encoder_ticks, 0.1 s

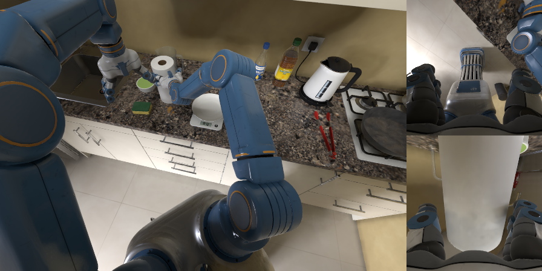R joints 19 63 10 84 -3 -48 -117, 741 -257 183, 97 -11 -20, 11 99 0, 115, tips 0 -72 116, 15 70 117, -15 70 117. L joints -37 47 -11 63 -10 80 122, 513 -62 380, 0 0 -100, 0 -100 0, 115, tips 0 72 116, 15 -71 117, -15 -71 117. Torso joints 349. Camera 39 -37 759, 45 -28 -85, -53 -85 0
2260,2765,2164,3008,2010,1505,711,115,0,-72,116,15,70,117,-15,70,117,1623,2584,1927,2769,1937,2961,3436,115,0,72,116,15,-71,117,-15,-71,117,349

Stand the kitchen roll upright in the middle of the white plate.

2255,2780,2162,2971,2011,1528,714,115,0,-72,116,15,70,117,-15,70,117,1623,2584,1927,2769,1937,2961,3436,115,0,72,116,15,-71,117,-15,-71,117,349
